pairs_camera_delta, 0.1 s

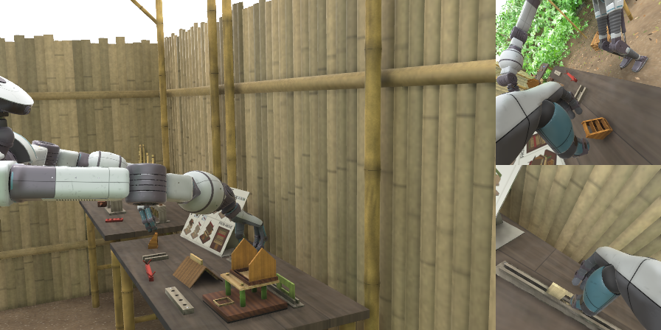R 11 319 1951, 6 99 15, 91 -12 41, 20, tips 21 38 153, 34 78 154, 9 78 154. L -434 276 2343, 36 92 15, -7 -13 99, 56, tips 21 -20 153, 33 -96 155, 9 -96 154. Base. Camera 672, -3 -99 -13

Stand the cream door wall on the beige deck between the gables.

R: position x=+1 y=+22 z=+3 rotation rx=+0.4 ry=+0.0 rz=-0.4 grip=-7 thumb thumb_x=+0 thumb_y=+5 thumb_z=+0 index index_x=+0 index_y=-4 index_z=+0 middle middle_x=+0 middle_y=-5 middle_z=+0 | L: position x=+0 y=+0 z=+0 grip=-1 thumb thumb_x=+0 thumb_y=+0 thumb_z=+0 index index_x=+0 index_y=+0 index_z=+0 middle middle_x=+0 middle_y=+0 middle_z=+0 | base forward=+0 left=+0 turn_left=+0.0
